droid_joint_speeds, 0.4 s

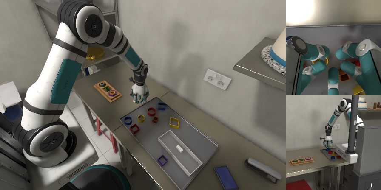R joints -13 35 107 0 38 69, 564 117 924, 0 0 -100, 55 -84 0, 26, tips 0 -23 143, 19 -6 142, 12 16 142, -12 16 142, -19 -6 142. Torso joints 737. Base. Camera 140 -377 1595, 49 54 -69, 76 -65 3

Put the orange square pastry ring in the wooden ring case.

[0.45, 0.09, -0.09, 0.01, 0.01, -0.10, 0.72, 0.000, -0.016, 0.010, 0.026, -0.007, 0.013, 0.015, 0.022, 0.013, -0.014, 0.021, 0.012, -0.024, -0.007, 0.013, 0.000, 0.000, 0.000, 0.000]
